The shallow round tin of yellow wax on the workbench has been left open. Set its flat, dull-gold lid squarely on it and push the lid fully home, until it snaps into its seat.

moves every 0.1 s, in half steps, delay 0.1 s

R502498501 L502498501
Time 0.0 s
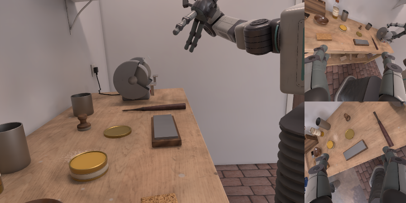C515 R527498446443581490540538583126t500425646i512574647m488574647e580480538 L579495335424546547530460587126t500575645i512426647m488426647e675544289

R491508496502496501500t500505500i500495500m500495500
R471524491507490504500
R450544485513484509500
R434560479516480512500t500504500i500496500m500496500
R425566477518478512500
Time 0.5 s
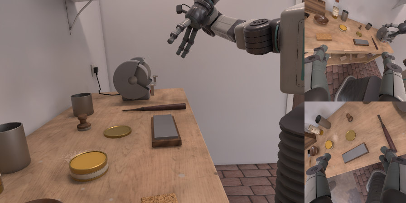C515 R521504444441580491534535587122t500430646i512569647m488569647e577480538 L579495335424546547530460587126t500575645i512426647m488426647e675544289

R423566477518476512500t500502501
R423566477518476514500t500510503i500492502m500492502
R425566477518476514500t500501500i500499500m500499500
R425566477518476514500t500507501i500494501m500494501
R423568477518476514500t500496498i500503499m500503499
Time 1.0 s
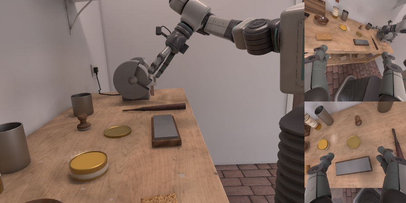C515 R498524437434575490509520598109t500437647i512562648m488562648e565480533 L579495335424546547530460587126t500575645i512426647m488426647e675544289

R423568477518476514500t500502500i500499500m500499500
R421568478518476514500t500496499i500504499m500504499
R424570479518476514500t500497499
R428574478518476514500
R436580480516476512500
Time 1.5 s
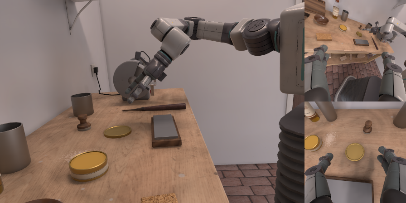C515 R477543431428569487485503599113t500435646i512564647m488564647e551485527 L579495335424546547530460587126t500575645i512426647m488426647e675544289

R444584484516478512500
R456576489511484509500
R471556493505492505500
R487530497
R498510499
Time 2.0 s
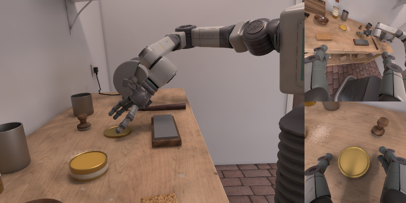C515 R464563427426565484472492596114t500434646i512565647m488565647e542494521 L579495335424546547530460587126t500575645i512426647m488426647e675544288

hold
hold
hold
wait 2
R504492501
hold
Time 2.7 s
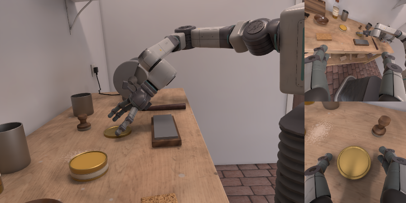C515 R464563427426565484472492596114t500434646i512565647m488565647e541495520 L579495335424546547530460587126t500575645i512426647m488426647e675544289

hold
R502496499
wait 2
R504500499
R504504499
R506506498
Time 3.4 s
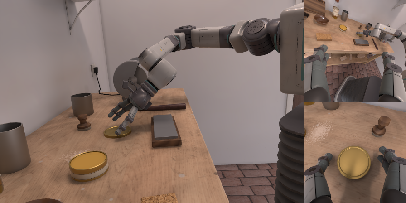C515 R464563427426565484472492596114t500434646i512565647m488565647e541495520 L579495335424546547530460587126t500575645i512426647m488426647e675544289

R503506497
R503508497
R504508499
R504506499
R504504499
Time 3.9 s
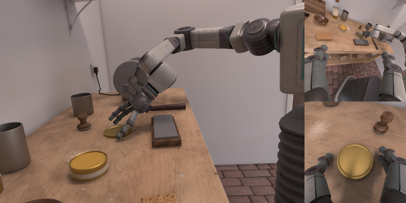C515 R465566427426565484472492596114t500434646i512565647m488565647e541496520 L579495335424546547530460587126t500575645i512426647m488426647e675544289

R504506499
R504506499
R502496499
R502496501
hold
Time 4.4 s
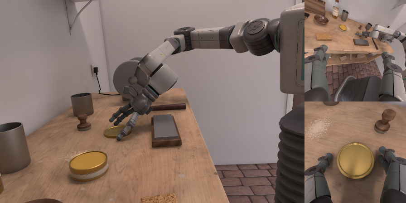C515 R465567427426565483472492596114t500434646i512565647m488565647e540497519 L579495335424546547530460587126t500575645i512426647m488426647e675544289

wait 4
R502500499
R502504499t500504500i500498500m500498500
Rt500509500i500493500m500493500
Rt500513500i500489500m500489500
Ri500489499m500489499
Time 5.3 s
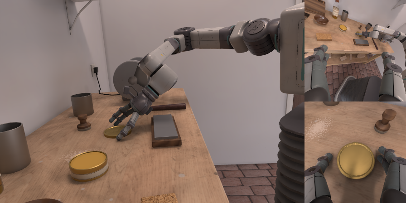C515 R465567426426565483472493596111t500435645i512563647m488563647e540497519 L579495335424546547530460587126t500575645i512426647m488426647e675544289

Rt500509500i500489499m500489499
Rt500507500i500496500m500495500
Rt500498500m500499500
Rt500500502i500499501m500497501
Ri500498500
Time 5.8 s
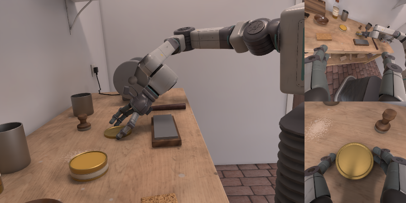C515 R465568426426565483472493596092t500443645i512551647m488554646e540497519 L579495335424546547530460587126t500575645i512426647m488426647e675544289

Rt500504501i500494500m500492501
Rm500493500
hold
R502502501t500505500i500497500m500492500
hold
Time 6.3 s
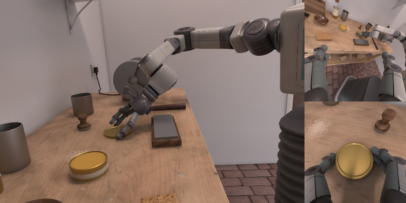C515 R465567427426565483472493596089t500443646i512545647m488553646e540497519 L579495335424546547530460587126t500575645i512426647m488426647e675544289

R502492501t500506500i500498500
R504480501
R502462499501496502500
R503450495500492500500
R501440473500488500500
R500440446500484500500
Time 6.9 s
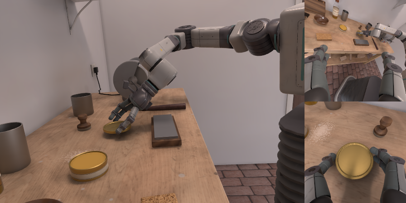C515 R465562426426565481469492595088t500443645i512543647m488553646e542494521 L579495335424546547530460587126t500575645i512426647m488426647e675544288

R499462421500482500500
R500484409500482500500
R499496405500482500500
R500498402501482502500
R500498402501482502500
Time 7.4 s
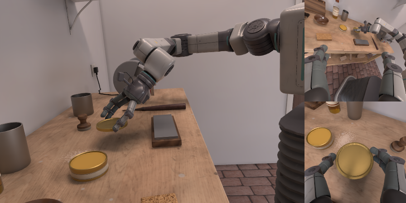C515 R465554409430565472456492590088t500443645i512543647m488553646e534506513 L579495335424546547530460587126t500575645i512426647m488426647e675544288

R501498406498484501500
R501498421498486501500
R500498440501490502500
R501498466501494502500
hold
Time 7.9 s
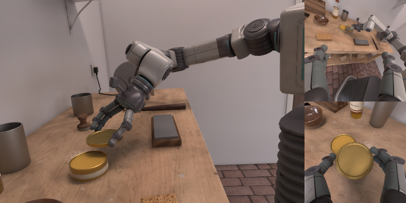C515 R464554383435565461443492582088t500443645i512543647m488553646e526520497 L579495335424546547530460587126t500575645i512426647m488426647e675544288

hold
hold
hold
hold
R493498481
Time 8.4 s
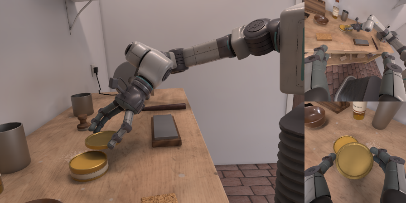C515 R464554382435565461442492581088t500443645i512543647m488553646e526520496 L579495335424546547530460587126t500575645i512426647m488426647e675544288

R481498462
R475502447
R473502445e481520439
R480508458
R489510474
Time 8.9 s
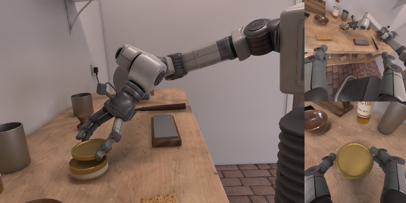C515 R458556371435565461443492581088t500443645i512543647m488553646e522525486 L579495335424546547530460587126t500575645i512426647m488426647e675544288

R497514490
R501512498
R502510501
R502508501
R502506501
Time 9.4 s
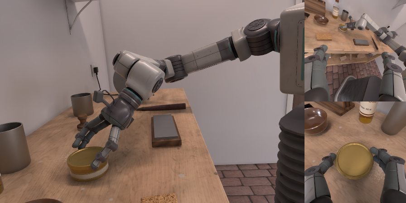C515 R457560368435565461443492581088t500443645i512543647m488553646e522527482 L579495335424546547530460587126t500575645i512426647m488426647e675544288

R502504501t500504501m500494501
Rt500501500m500498500
Rt500499500i500501500m500501500
Rt500499500i500502500m500501500
Rt500498500i500503500m500502500
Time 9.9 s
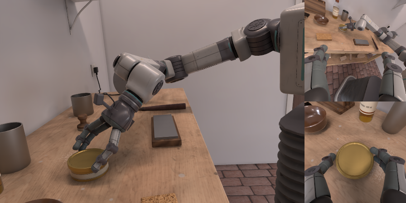C515 R457561369435565461443492581090t500442645i512544647m488554646e522527482 L579495335424546547530460587126t500575645i512426647m488426647e675544288

Rt500497500i500503500m500502500
Rt500495500i500508500m500505500
Rt500495500i500514500m500506500
Rt500499500m500504500
hold
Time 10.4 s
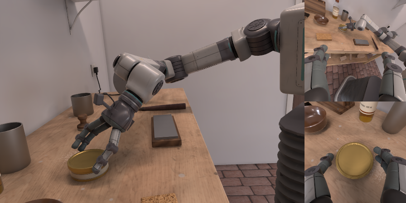C515 R457561369435565461443492581103t500437645i512555647m488559646e522527482 L579495335424546547530460587126t500575645i512426647m488426647e675544288

Rt500502500
hold
R502494499
R502482499
R502472501t500503500i500498500m500496500
R507474504504496505500t500509500i500492500m500491500
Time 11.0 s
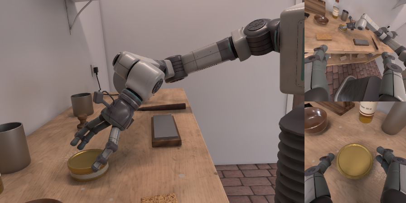C515 R457559368435565461442492581104t500439645i512559647m488560646e522527482 L579495335424546547530460587126t500575645i512426647m488426647e675544288

R513486503506492509500t500512500i500489500m500487500
R511494501506492507500t500510500i500489500m500487500
Rt500506500i500489500m500487500
R501496502500500500500t500504500i500489500m500489500
Rt500505500i500490500m500495500
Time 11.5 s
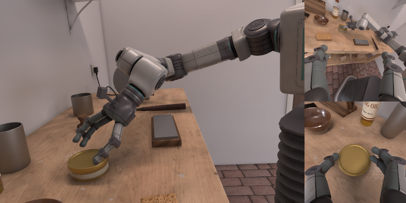C515 R458557369434563460439486578076t500451646i512545647m488543646e522526484 L579495335424546547530460587126t500575645i512426647m488426647e675544288

Rt500507500i500495500m500496500
Rt500508500i500497500
Rt500499500i500498500m500497500
Rt500502500i500495499m500495500
R502498501t500501500i500499500m500500501
R504502501t500505500i500498500m500498500
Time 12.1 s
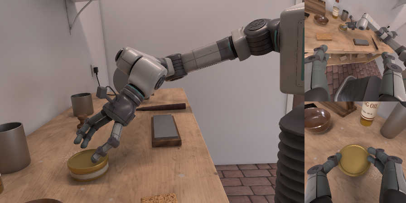C515 R458557369434563460440487578063t500457646i512537647m488537646e522526484 L579495335424546547530460587126t500575645i512426647m488426647e675544288

R504504501t500502500i500501500m500501500
R504506501t500502500i500501500m500501500
R504506499t500501500
R502508499
R502512501t500501500
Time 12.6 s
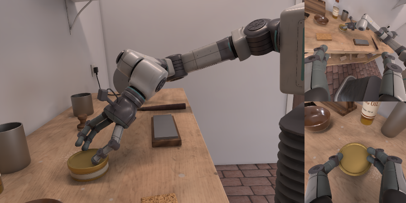C515 R458558369434563460440487579058t500461646i512536647m488537647e522526484 L579495335424546547530460587126t500575645i512426647m488426647e675544288

R501518502
R501522502
R501528502
R501532504
R499536504m500498500
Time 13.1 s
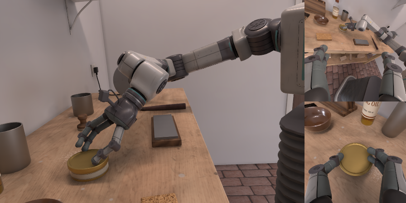C515 R459559368433562459440487579058t500463645i512537647m488539647e522526484 L579495335424545547530460587126t500575645i512426647m488426647e675544289

R499540504t500498501
R499542504m500497500
Rt500497501m500496500
Rt500496501
Rm500495500
R497536505t500495502m500494501
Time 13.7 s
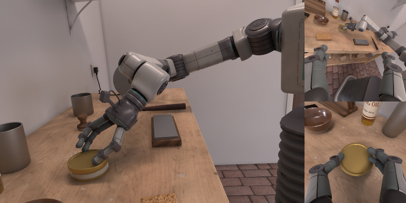C515 R459559368433561458439488579057t500464645i512537647m488540646e522527484 L580495335424545547530460587126t500575645i512426647m488426647e675544289

R501512504m500494501
R504484501t500492501i500503500m500496501
R506456500t500485501i500509500m500504501
R514432505t500480499i500514500m500514500
R531420516t500484499i500517500m500520500
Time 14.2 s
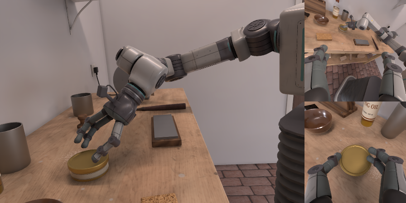C515 R459556368434564460439487579064t500457646i512539647m488536647e521526483 L578496334425546547529459587126t500575645i512426647m488426647e675544288

R547422527t500485499i500518500m500521499
R554422531t500488500i500518500m500520499
R553434533t500485500i500519500m500518500
R545446527t500489500m500511500
R534462518m500508500
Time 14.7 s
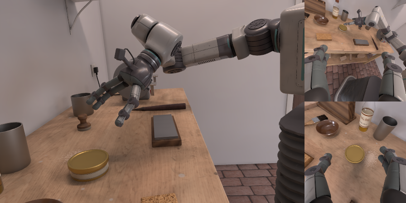C515 R471535376434563460440487578123t500430646i512570647m488569647e522518490 L579495335424546547530460587126t500575645i512426647m488426647e675544288

R519478509t500497500
R507492504
hold
hold
hold
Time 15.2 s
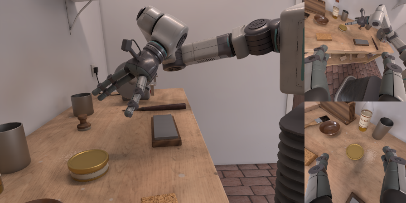C515 R474532377434563460440487579126t500425646i512574647m488574647e523516492 L579495335424546547530460587126t500575645i512426647m488426647e675544288

hold
hold
hold
hold
hold
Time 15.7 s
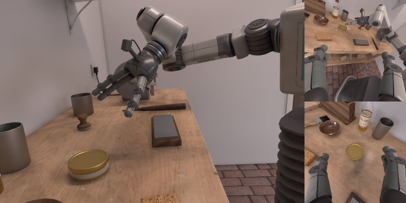C515 R474532377434563460440487579126t500425646i512574647m488574647e523516492 L579495335424546547530460587126t500575645i512426647m488426647e675544288

done
